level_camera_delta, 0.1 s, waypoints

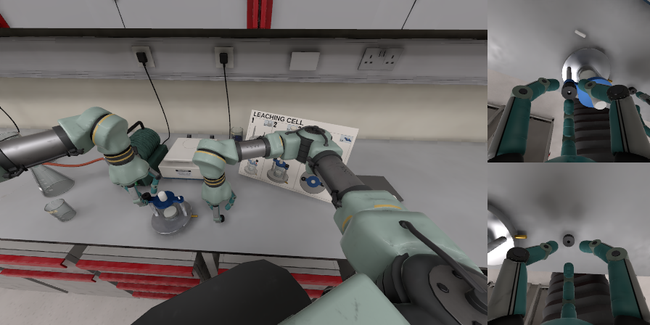R -81 488 322, 0 100 0, 87 0 -49, 39, tips 0 -28 147, 24 14 147, -24 14 146. L -314 416 329, 0 100 0, 65 0 76, 35, tips 0 25 146, 22 -13 146, -22 -12 147. Base. Head -24 40. Camera 552, 0 65 76, 100 0 0

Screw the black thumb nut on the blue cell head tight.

R500500500500500500499t500500500i500500500m501500500 L500501500500422501492t500497500i497502500m505502500 B500500501 E502500
